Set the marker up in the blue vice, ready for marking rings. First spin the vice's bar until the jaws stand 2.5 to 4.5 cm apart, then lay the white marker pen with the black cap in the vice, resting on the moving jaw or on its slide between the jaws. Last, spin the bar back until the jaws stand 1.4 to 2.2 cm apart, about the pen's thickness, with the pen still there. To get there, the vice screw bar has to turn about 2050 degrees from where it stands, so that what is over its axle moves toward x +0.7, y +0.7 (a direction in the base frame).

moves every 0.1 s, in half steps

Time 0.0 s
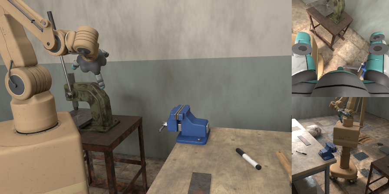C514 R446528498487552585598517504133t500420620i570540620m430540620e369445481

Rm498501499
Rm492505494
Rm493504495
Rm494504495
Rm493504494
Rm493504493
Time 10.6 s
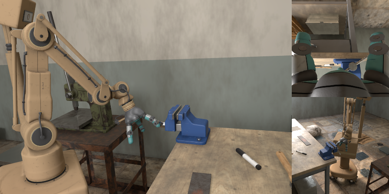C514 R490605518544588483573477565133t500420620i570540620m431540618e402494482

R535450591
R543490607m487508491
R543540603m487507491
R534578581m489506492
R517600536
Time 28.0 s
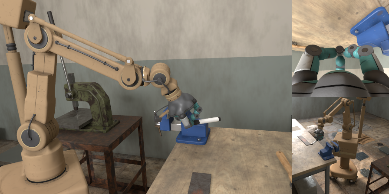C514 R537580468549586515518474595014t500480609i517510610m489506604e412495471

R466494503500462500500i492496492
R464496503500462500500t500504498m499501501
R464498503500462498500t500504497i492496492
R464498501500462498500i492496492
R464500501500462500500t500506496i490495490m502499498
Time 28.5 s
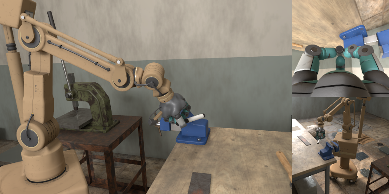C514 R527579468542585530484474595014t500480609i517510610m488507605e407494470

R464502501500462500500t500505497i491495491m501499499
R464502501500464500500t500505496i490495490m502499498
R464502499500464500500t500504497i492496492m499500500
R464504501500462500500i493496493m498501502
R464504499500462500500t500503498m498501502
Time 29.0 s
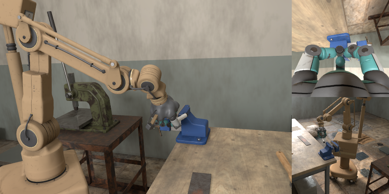C514 R518580469530585543453474584014t500480609i517510610m489507604e406494470

R464504499500462500500
R466502501500464500500t500505497i491495491m501499499
R472502501500472502500i492496492
R482502499500482502500t500504498i493496493m500500499
R490500500500490500500m499500500
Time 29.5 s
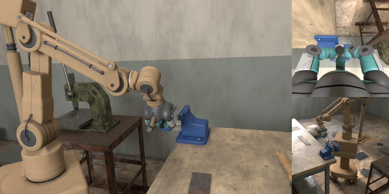C514 R511581469518585549433474570014t500480609i517510610m489506604e406494469

R496500500500496500500
Rt500504497
hold
R502500502
R506504516
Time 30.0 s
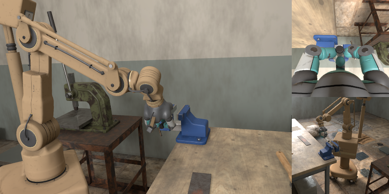C514 R511581469518585549433474569015t500480609i517510610m488507604e406494469

R513512532
R519520549500502500500
R524524561
R524526567i492496492
R526528567t500506496i491495491m502499499
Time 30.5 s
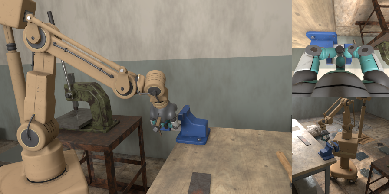C514 R516587484518585549433474570015t500480609i517510610m488507604e411495470

R524526567500502500500t500507494i489494489m503498497
R524524565t500508494i488494488m504498497
R520520557t500508493i487493486m504498496
R519516547t500509493i486492484m504498496
R515510536t500508494i487493486m502499499
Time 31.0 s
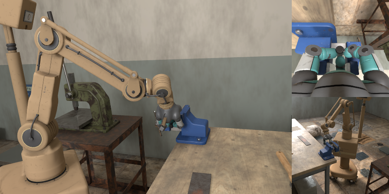C514 R522593499518586549434474570010t500481608i517510610m493504600e419497473

R509506528t500504497i490495490m497501503
R505504518t500502499i492496493m494503506
R504502512
Rm497502503
hold
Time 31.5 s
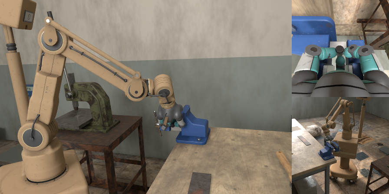C514 R523594503518585549434474570015t500480609i517510610m488507605e421498474

hold
R500500500
Rt500503498i494497495
Rt500501499i498499498
Rt500499500i500500499
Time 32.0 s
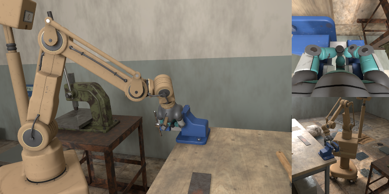C514 R524594503518585549434474570015t500480609i517510610m488507605e421498474

Ri501500500m499501500
Rt500499500
Ri501501499m498501500
Rt500497499i503502499m497502500
Rt500492499i507504499m492505502
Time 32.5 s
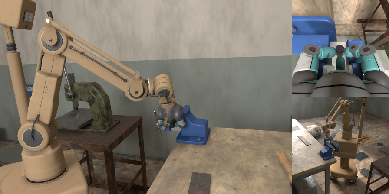C514 R524594503518585549434474570020t500477609i520511609m486508605e421498474

Rt500488500i510506500m488507504
Ri510506501m487508504
Ri507504501m489506503
hold
hold
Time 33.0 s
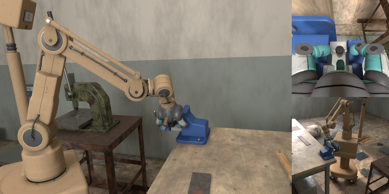C514 R524594503518585549434474570046t500466609i530517610m472516609e421498474

hold
hold
hold
R491494476t500496503i503502502m496502503
R481488449t500493506i506503505m493504506
R470478423t500491508i507504507m491505508
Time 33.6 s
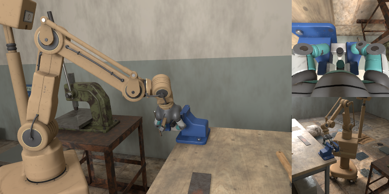C514 R521592496518585549434474570056t500461613i533519613m467519613e419497473

R464470413500502500500t500490507i510506508m491505507
R458464427500510500500t500488505i511506506m489506505
R455464457500520500500t500488503i511506503m489506503
R458476501500530502500t500488501i511506501m489507501
R465490537500536502500t500488500i511506500m489506500
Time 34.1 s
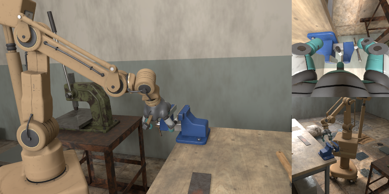C514 R510585485526585545447473581089t500445620i547527620m453527620e403493472

R470496555498538502500t500488500i511506500m489506500
R470496557498538500500t500488500i511506500m489507500
R468496555500538500500t500488500i511506500m489507500
R468496555502538502500t500488500i511506500m489507500
R470498557500538502500t500488500i511506500m489506500
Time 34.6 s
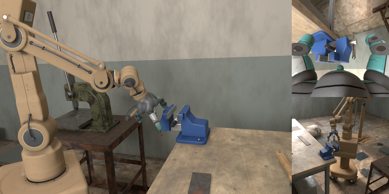C514 R502584500539586533479474594125t500426620i563536620m437537620e387492473

R470500555500538500500t500494501i508505500m492505500
R470504555500538500500t500495500
R471508553500538502500
R473518551500538502500
R473524551500538502500
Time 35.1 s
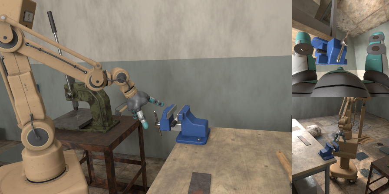C514 R495587514547587517513475596133t500419620i570540620m430540620e381493470

R475526549500540502500
R475528549500540502500
R475528549502538502500
R473530551502538502500
R473530549500538502500
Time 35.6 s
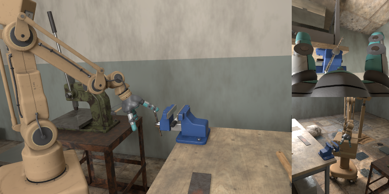C514 R488595528549587499546475585133t500420620i570540620m430540620e390492473

R475528549500538502500
R475528549500540502500
R475528547500538502500
R479522537500528502500
R487514526500518502500
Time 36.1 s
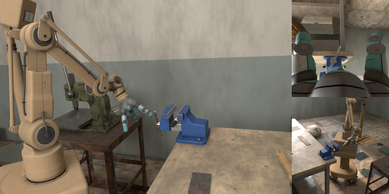C514 R482601539546587484570475567133t500420620i570540620m430540620e400494485

R494506512500510502500
hold
hold
hold
Rm494504496
hold
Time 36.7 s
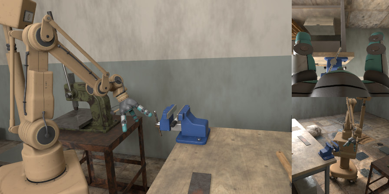C514 R481602540545588482572476565133t500420620i570540620m430541619e402494487

Rm494503496
Rm494503495
Rm494503495
Rm494503495
Rm494503495
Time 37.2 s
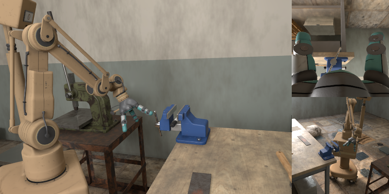C514 R481602540545588483572476565133t500420620i570540620m423545614e402494487

Rm494503495
Rm494503495
Rm495503495
Rm495503495
Rm495503494
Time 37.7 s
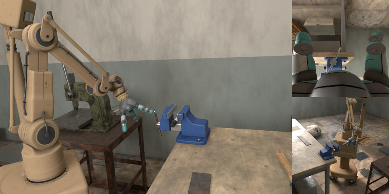C514 R481602540545588483572476565133t500420620i570540620m416548609e402494487

R502500498
R518498491
R536498485m497502496
R547498481
R543496479
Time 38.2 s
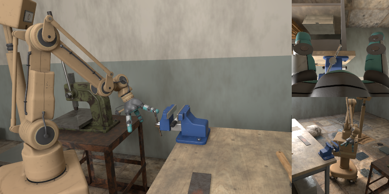C514 R489602537545588483572476565133t500420620i570540620m415549607e404494487

R515490460
R488488438
R470508419
R468538415
R474572429
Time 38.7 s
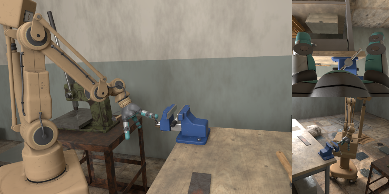C514 R485606520545587483571476566133t500420620i570540620m413551604e399493480

R485594454
R502604498
R517598538
R530572573
R539540597
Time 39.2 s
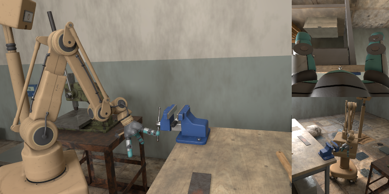C514 R488627525547587482573474564133t500420620i570540620m410552601e419501498

R543494603
R539454595
R526416565
R513394528
R496394484m495503494
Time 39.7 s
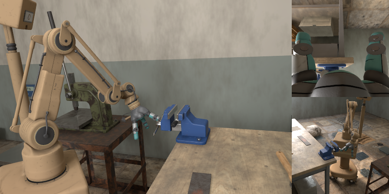C514 R494611541544588483573476564133t500420620i570540620m420546612e415499498

R481406447m495503495
R468440417
R463476399m494503495
R465522401500502496500
R470560413m495503495
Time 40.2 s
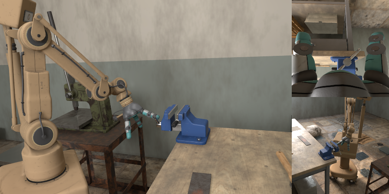C514 R486605520545588484571476567133t500420620i570540620m416549608e399493481

R485590450m497502496
R498604488
R513598532
R526580567m504498504
R537544593
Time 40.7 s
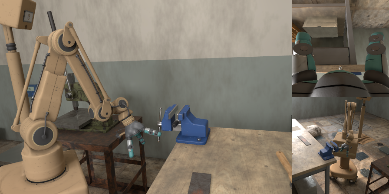C514 R489627524547587483572474564133t500420620i570540620m412551604e420501497

R541504603m504498504
R537458593m504498504
R532424573m503498503
R517398532m501499500
R502390494m499501498
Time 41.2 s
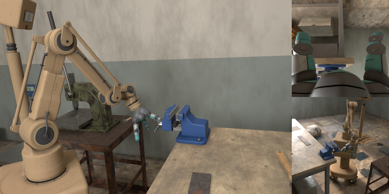C514 R495612541544588483573476564133t500420620i570540620m426542616e416500498

R485404452m495503495
R474430419m489507492
R467472399m488507492
R465512389
R473554405m488507491
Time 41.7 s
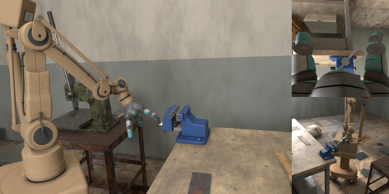C514 R488604520545588484570476567133t500420620i570540620m424544614e400493481

R484586434m490506492
R501602482m493504494
R513602524m497502497
R526582561
R538554587m501499502
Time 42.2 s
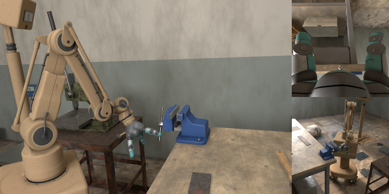C514 R490627522547586482572474565133t500420620i570540620m413550605e419500496

R541510601m504498504
R539468601m504498504
R532428579m502499502
R521404545m500500499
R510410512m499501498
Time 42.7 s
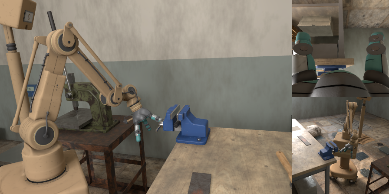C514 R497614541544588483573476564133t500420620i570540620m423544614e418501499

R500432496m498501497
R486462498m496503496
R472482507m493504494
R451486519m493504495
R435478524m495503496
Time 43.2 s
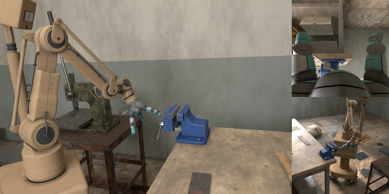C514 R489606543545588483572476565133t500420620i570540620m417548609e409497493

R429456526
R433440526
R445444520
R460458513
R480478507
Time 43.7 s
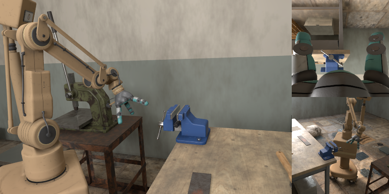C514 R475594548545588483572476565133t500420620i570540620m416549607e398493484

R494492502
hold
hold
hold
hold
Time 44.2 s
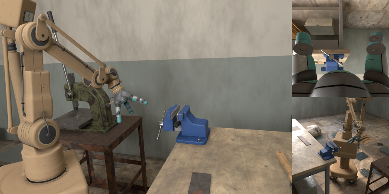C514 R475593548545588483572476565133t500420620i570540620m416549607e397493484

hold
hold
hold
hold
hold
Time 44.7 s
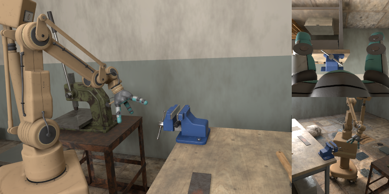C514 R475593548545588483572476565133t500420620i570540620m416549607e397493484

done
